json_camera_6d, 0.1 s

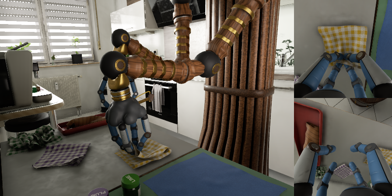R -130 27 889, -6 99 13, 12 14 -98, 69, tips 0 -45 179, 45 0 179, 0 44 179, -45 0 179. L -45 168 672, 18 94 30, 97 -13 -18, 8, tips 0 16 178, 12 2 178, -2 -12 178, -11 -1 177. Base. Camera 1100, -5 -97 -22
{"right": {"position": [-0.130, 0.027, 0.889], "rotation": [0.991, 0.045, 0.123, 0.115, 0.139, -0.984], "gripper": 0.069, "thumb": [0.000, -0.045, 0.179], "index": [0.045, 0.000, 0.179], "middle": [0.000, 0.044, 0.179], "ring": [-0.045, 0.000, 0.179]}, "left": {"position": [-0.045, 0.168, 0.672], "rotation": [0.131, -0.325, 0.937, 0.974, -0.132, -0.183], "gripper": 0.008, "thumb": [0.000, 0.016, 0.178], "index": [0.012, 0.002, 0.178], "middle": [-0.002, -0.012, 0.178], "ring": [-0.011, -0.001, 0.177]}, "base": [0.000, 0.000, 0.000]}

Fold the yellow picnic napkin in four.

{"right": {"position": [-0.130, 0.027, 0.889], "rotation": [0.991, 0.045, 0.123, 0.115, 0.139, -0.984], "gripper": 0.069, "thumb": [0.000, -0.044, 0.179], "index": [0.044, 0.000, 0.179], "middle": [0.000, 0.045, 0.179], "ring": [-0.045, 0.000, 0.178]}, "left": {"position": [-0.047, 0.168, 0.670], "rotation": [0.130, -0.325, 0.937, 0.974, -0.134, -0.182], "gripper": 0.009, "thumb": [0.000, 0.017, 0.178], "index": [0.015, 0.000, 0.177], "middle": [0.000, -0.015, 0.178], "ring": [-0.015, 0.000, 0.177]}, "base": [0.000, 0.000, 0.000]}
